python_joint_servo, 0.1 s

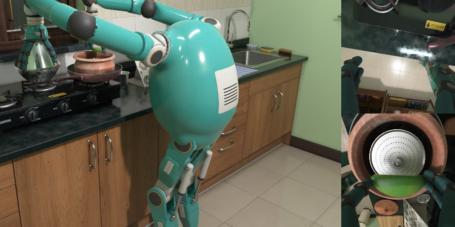R joints 118 14 -73 54 103 -104 74, 469 93 276, -3 -11 -99, 99 -13 -1, 95, tips 0 -56 146, 12 55 147, -12 58 147. L joints 32 112 -10 96 -68 99 -79, 353 508 298, 0 0 -100, 0 -100 0, 126, tips 0 75 145, 12 -74 147, -12 -74 147. Torso joints 475. Base. Camera -912 1399 661, 54 -76 -36, -81 -59 3
right.servo_j([2.063, 0.239, -1.271, 0.949, 1.789, -1.816, 1.298])
right.gripper.move(0.095)
right.move_thumb(0.000, -0.056, 0.146)
right.move_index(0.012, 0.055, 0.147)
right.move_middle(-0.012, 0.058, 0.147)
left.servo_j([0.559, 1.948, -0.166, 1.673, -1.179, 1.729, -1.373])
left.gripper.move(0.126)
left.move_thumb(0.000, 0.075, 0.145)
left.move_index(0.012, -0.074, 0.147)
left.move_middle(-0.012, -0.074, 0.147)
torso.move(0.475)
base.move(0.000, 0.000, 0.000)

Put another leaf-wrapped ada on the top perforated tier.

right.servo_j([2.041, 0.247, -1.273, 0.989, 1.780, -1.797, 1.321])
right.gripper.move(0.081)
right.move_thumb(0.000, -0.047, 0.146)
right.move_index(0.012, 0.049, 0.148)
right.move_middle(-0.012, 0.049, 0.148)
left.servo_j([0.560, 1.944, -0.163, 1.673, -1.182, 1.733, -1.371])
